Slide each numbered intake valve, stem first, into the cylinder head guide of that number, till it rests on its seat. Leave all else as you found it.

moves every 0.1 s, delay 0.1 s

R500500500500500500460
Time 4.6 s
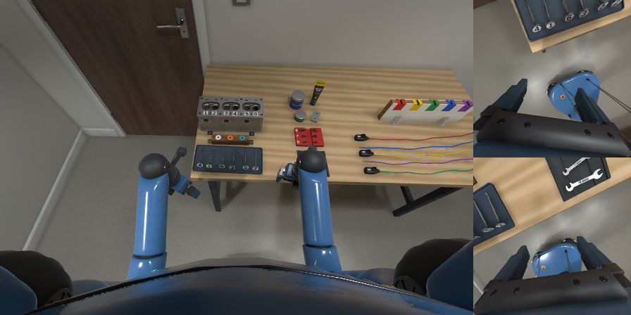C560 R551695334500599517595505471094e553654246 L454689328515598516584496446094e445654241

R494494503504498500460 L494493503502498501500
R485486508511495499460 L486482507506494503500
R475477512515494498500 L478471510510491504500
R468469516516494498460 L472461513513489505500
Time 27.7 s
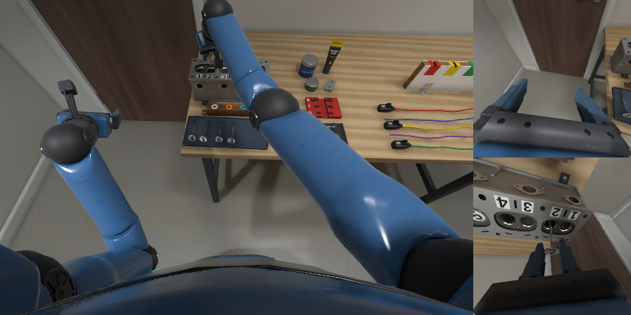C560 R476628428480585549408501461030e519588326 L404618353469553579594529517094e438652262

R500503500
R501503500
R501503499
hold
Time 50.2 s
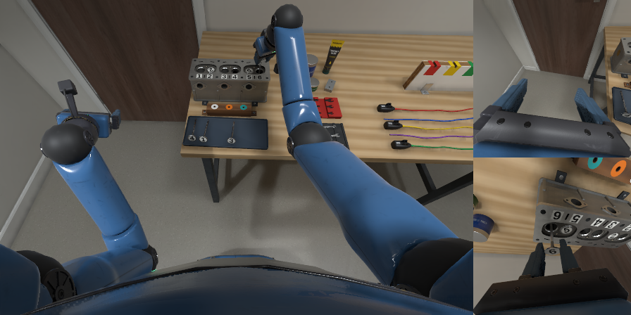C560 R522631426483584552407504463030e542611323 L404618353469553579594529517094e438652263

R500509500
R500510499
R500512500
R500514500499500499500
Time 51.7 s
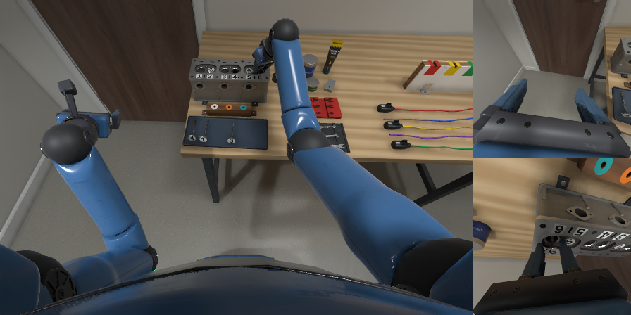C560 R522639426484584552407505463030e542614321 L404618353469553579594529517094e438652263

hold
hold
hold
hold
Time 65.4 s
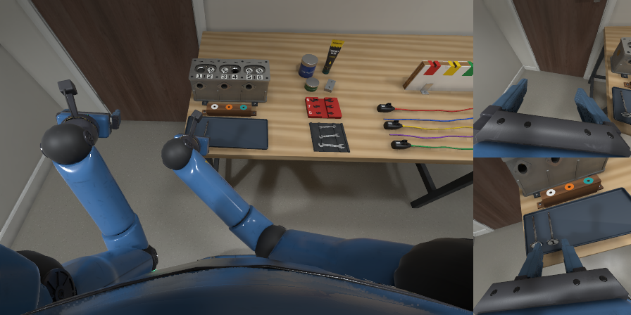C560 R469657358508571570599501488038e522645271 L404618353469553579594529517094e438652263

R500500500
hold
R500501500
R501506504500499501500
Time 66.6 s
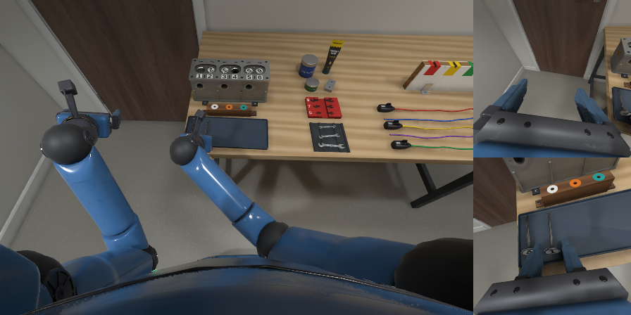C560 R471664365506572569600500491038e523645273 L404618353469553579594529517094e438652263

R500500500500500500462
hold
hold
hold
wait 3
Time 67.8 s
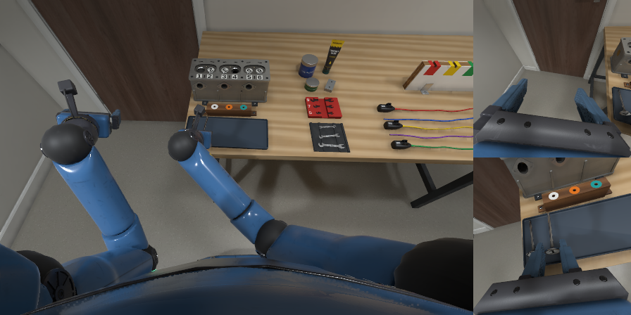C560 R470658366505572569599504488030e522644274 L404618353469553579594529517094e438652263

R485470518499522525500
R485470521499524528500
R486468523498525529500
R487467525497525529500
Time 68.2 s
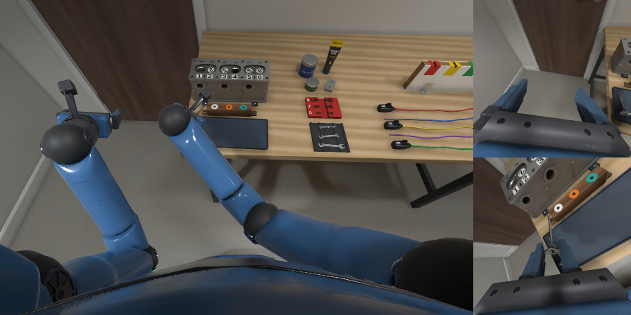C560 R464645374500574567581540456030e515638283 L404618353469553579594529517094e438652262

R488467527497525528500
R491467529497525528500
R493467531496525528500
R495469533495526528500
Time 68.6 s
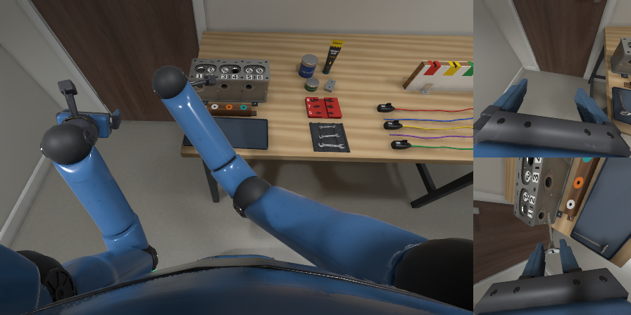C560 R459631387493576565535563430030e509626295 L404618353469553579594529517094e438652263

R498471534494526528500
R501473534494526527500
R503476535493526527500
R505480535493526527500
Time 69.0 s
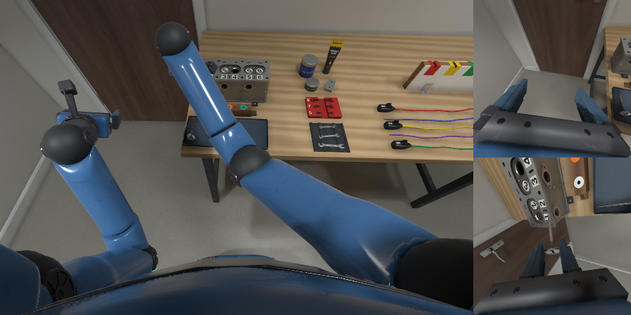C560 R458618402486577562478558422030e507612307 L404618353469553579594529517094e438652262

R508485534492526526500
R510490533491526526500
R512496533491527526500
R513503531491526525500
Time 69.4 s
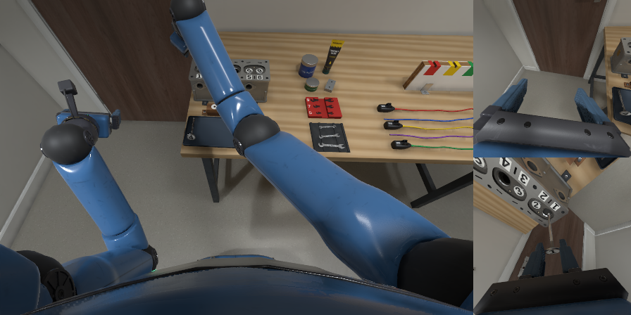C560 R462613417479578559430530435030e510599318 L404618353469553579594529517094e438652262

R511510527492521520500
R508513521494514514500
R504509512497508508500
hold
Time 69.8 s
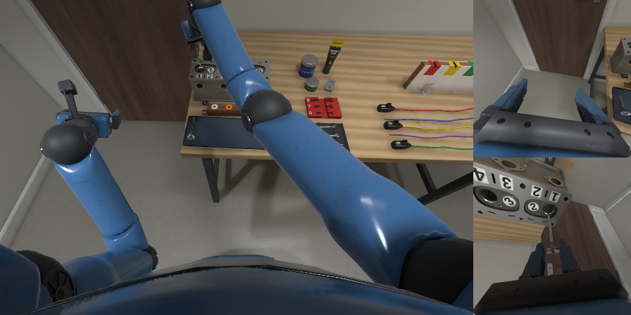C560 R466617428474578556410502456030e515588324 L404618353469553579594529517094e438652262

hold
hold
R500516499
R500531499
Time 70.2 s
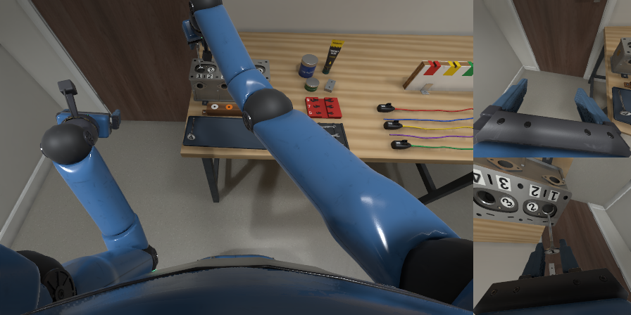C560 R466618429474578557409501458030e515587325 L404618353469553579594529517094e438652263

R500528500
R500514500
R500505499
R500501499
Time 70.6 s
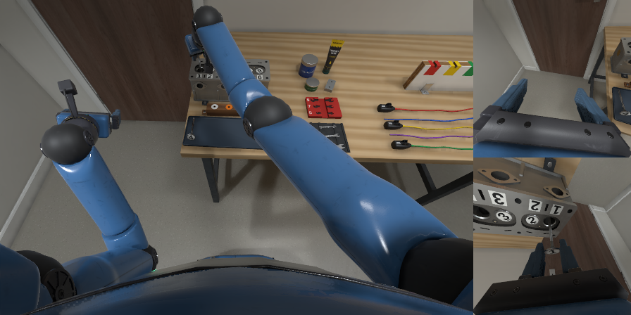C560 R466628428474578557410501457030e516591324 L404618353469553579594529517094e438652262

hold
hold
R500501500
R500502500
R500502500
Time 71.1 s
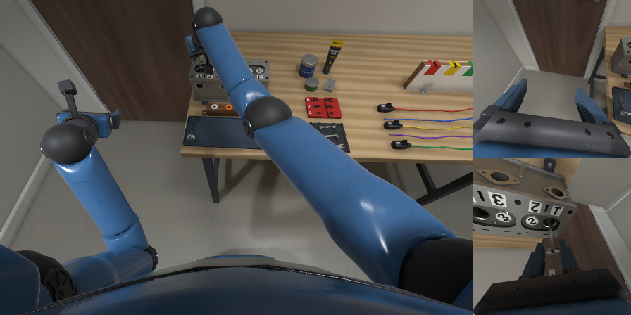C560 R466628429474578557410501457030e516592324 L404618353469553579594529517094e438652262

R501502500
R501502500
R500503500
R500502500500500499500
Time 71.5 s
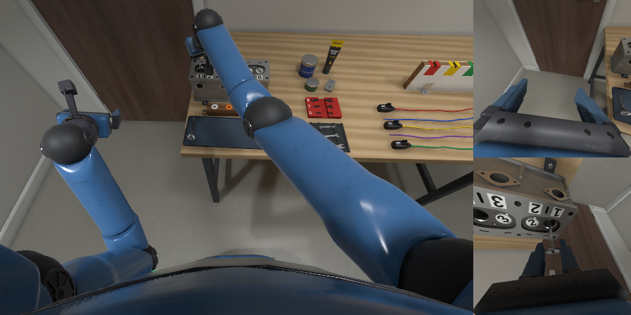C560 R466629429474578557410501457030e516592324 L404618353469553579594529517094e438652263

hold
hold
hold
hold
hold
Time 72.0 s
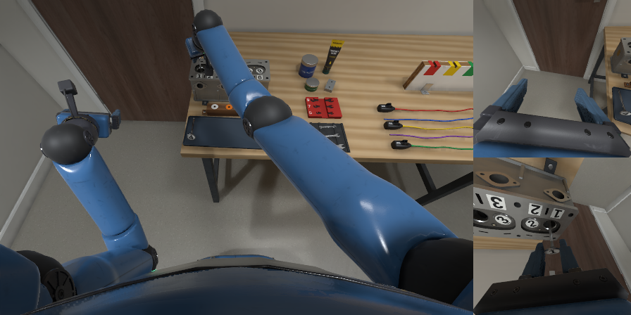C560 R466630429474578556410501457030e515591324 L404618353469553579594529517094e438652263

R501500500
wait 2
R501504500
R501507499
R501508499
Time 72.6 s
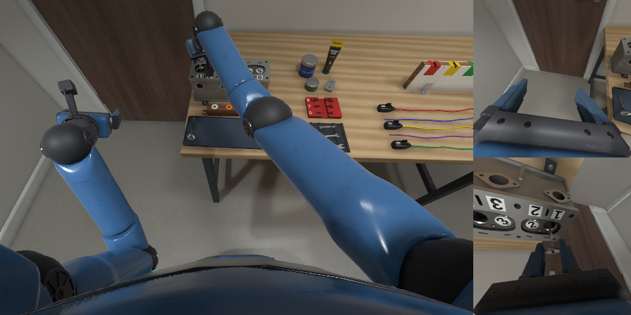C560 R466631429474578556410501457030e516592324 L404618353469553579594529517094e438652263

R501508500
R501510500
R501511500
R501513500
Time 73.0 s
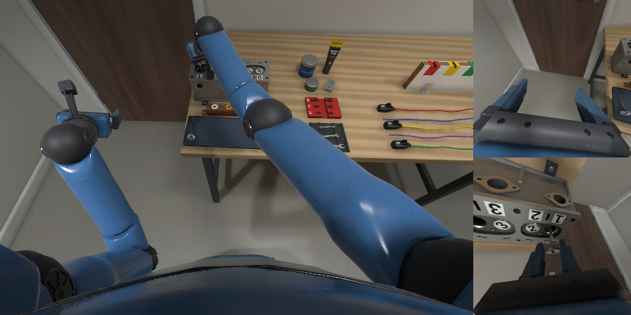C560 R466633429474578557410501457030e516593324 L404618353469553579594529517094e438652263

R501514500
R501515500
R501518499
R501512500
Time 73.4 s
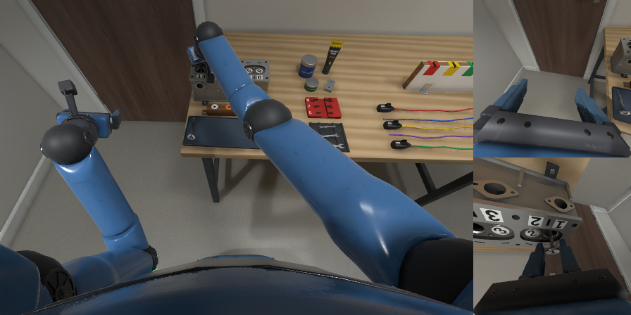C560 R466636429474577558410502457030e516593324 L404618353469553579594529517094e438652263

R501510500
hold
hold
R501501500500500500510
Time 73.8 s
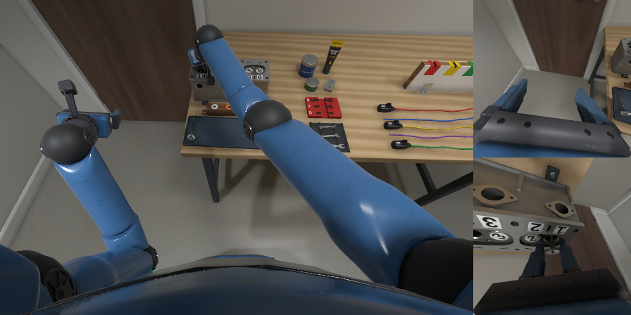C560 R466639429474578557410501457030e516593323 L404618353469553579594529517094e438652263

R501501500500500500508
hold
hold
hold
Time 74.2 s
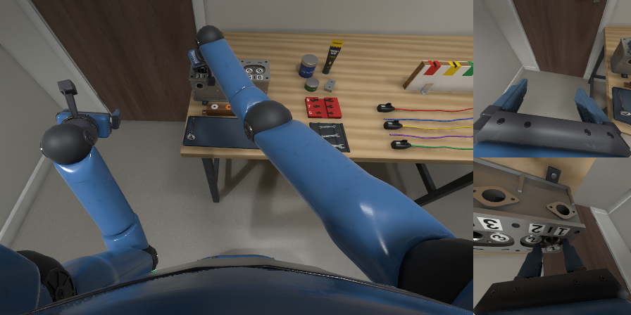C560 R466639429474578557410501457040e516594323 L404618353469553579594529517094e438652263

hold
hold
hold
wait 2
R499499500
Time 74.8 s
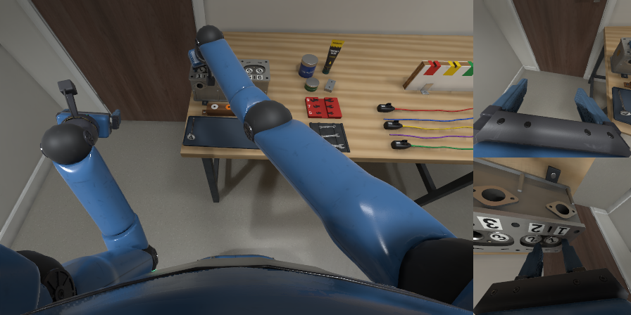C560 R466639429474578557410501457038e516594323 L404618353469553579594529517094e438652263

hold
hold
hold
R500490496503494495500
R499481491506487488500
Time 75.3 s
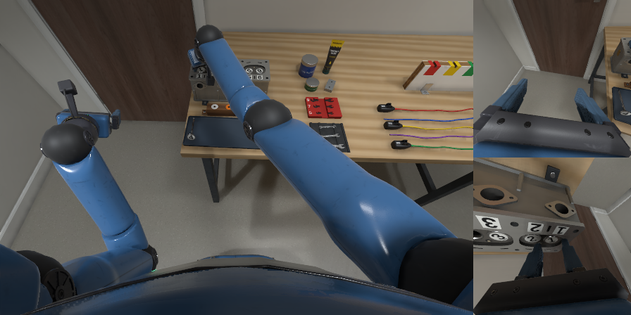C560 R466639429474578557410501457038e516593323 L404618353469553579594529517094e438652263

R498482485509481483500
R497488480511476479500
R498494475511474477500
R498497472511474476500
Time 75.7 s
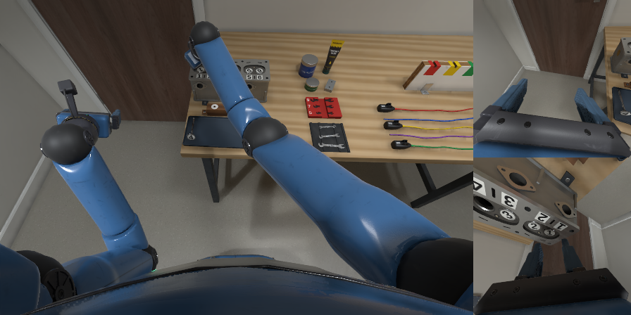C560 R465632423477577560428528436038e515604318 L404618353469553579594529517094e438652263

R496501469511475476500
R496505466511475475500
R496508464510475475500
R496511462509476474500
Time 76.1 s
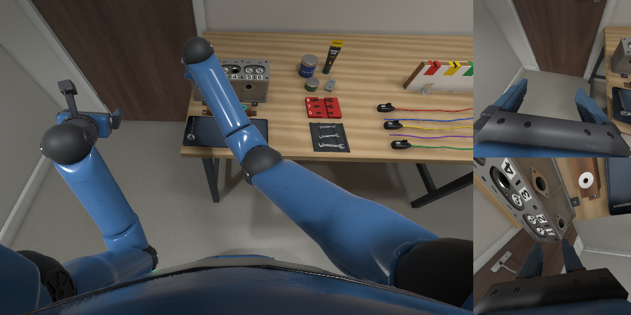C560 R464632409480574564473559424038e515618308 L404618353469553579594529517094e438652263

R496514461509476474500
R496516461509476474500
R496517461509476473500
R496518461509476473500
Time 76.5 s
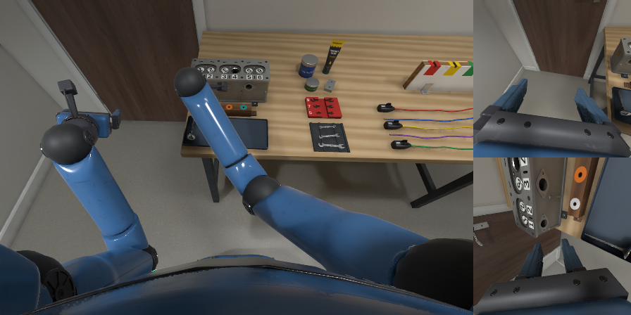C560 R462638392485572568526569433038e515630295 L404618353469553579594529517094e438652263

R496518463508477473500
R496518465507478473500
R497519468507478472500
R497519471507478472500
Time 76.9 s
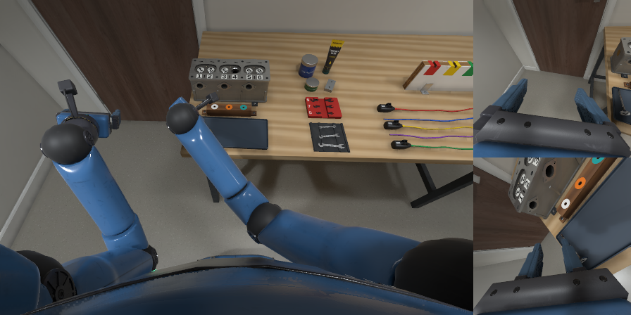C560 R461646375489568572573555459038e518639281 L404618353469553579594529517094e438652263

R497518474506478472500
R498517477506479473500
R499516483505483477500
R499514488503487483500
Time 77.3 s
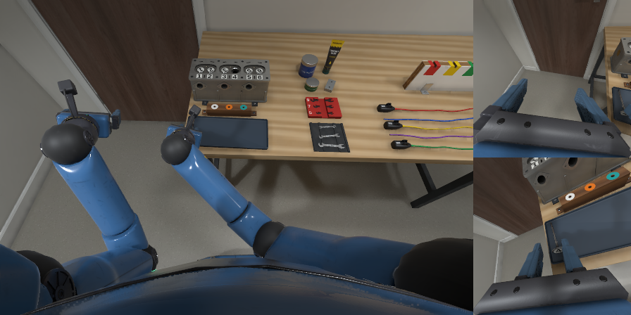C560 R460654364492565576598520493038e521645272 L404618353469553579594529517094e438652263

R499507494501493491500
R500502498500498497500
R500500500
hold
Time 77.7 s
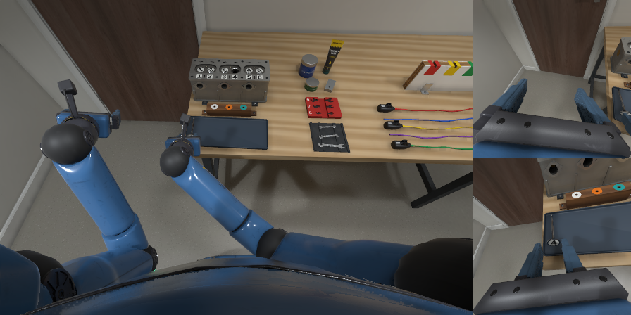C560 R459657360494564577600504505038e523646269 L404618353469553579594529517094e438652263

R500501501
R500506504500501499500
R500511508500503497500
R500513512
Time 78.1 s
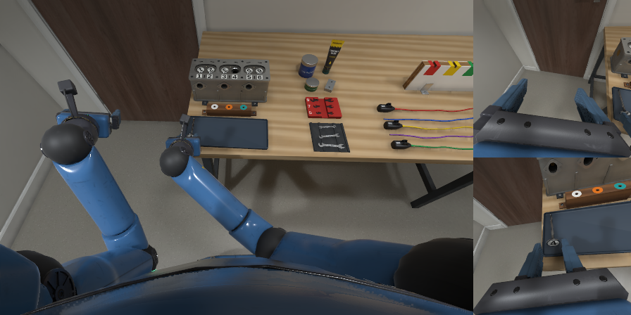C560 R459659362496564577600502504038e522646270 L404618353469553579594529517094e438652263

R499512513500501499500
R499508511500501499500
R500504509
hold
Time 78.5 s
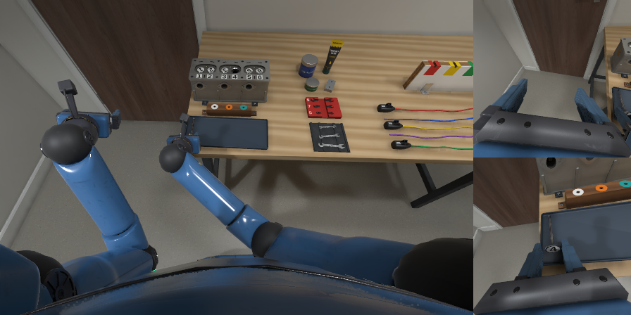C560 R459664367499564577600500501038e520644272 L404618353469553579594529517094e438652262

R500500501
hold
hold
R500500500500500500462
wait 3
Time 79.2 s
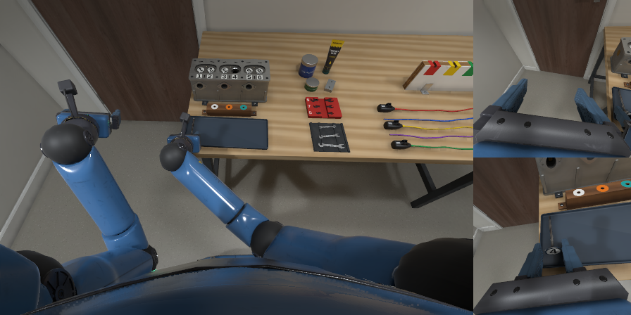C560 R459664368499564577600500501034e520643273 L404618353469553579594529517094e438652263

hold
hold
R500489500
R500477501500501502500
R500467504498506510500
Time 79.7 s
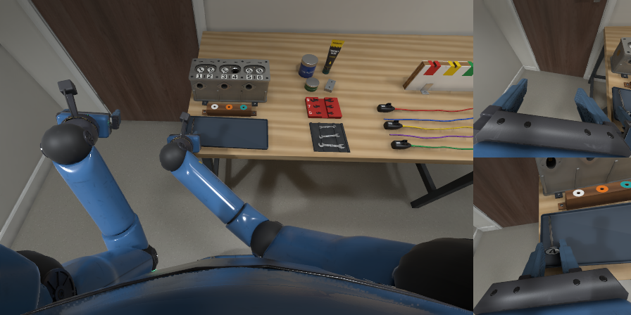C560 R459663368499564577600500501030e519643273 L404618353469553579594529517094e438652263

R501462508495513519500
R502462512494518526500
R504464517493520528500
R507465521492521528500
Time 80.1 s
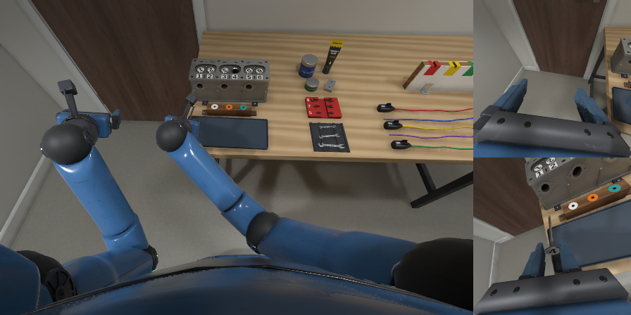C560 R459647371495568573595525483030e516640279 L404618353469553579594529517094e438652263

R511464524491522528500
R515465527490522528500
R517467530490523527500
R520469533489523526500
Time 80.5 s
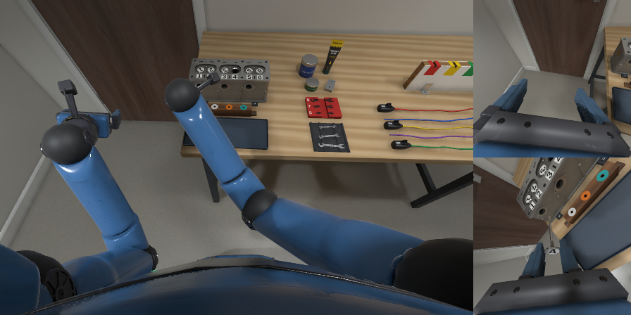C560 R464632382487574567565557450030e515632291 L404618353469553579594529517094e438652263

R522471535489523526500
R525474536488524525500
R527477536487525524500
R528480536487525524500
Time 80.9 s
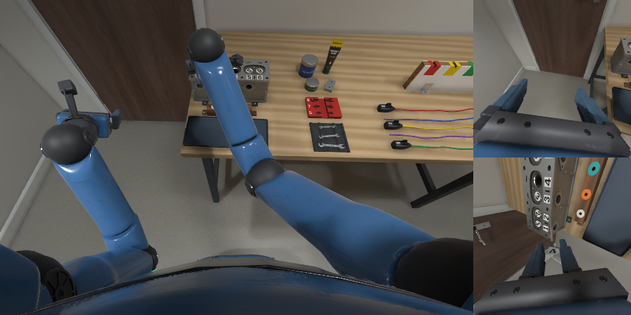C560 R474619397480578559517562424030e518621307 L404618353469553579594529517094e438652262

R528484536487525523500
R528489535486525522500
R528493534485526521500
R528499531484526521500
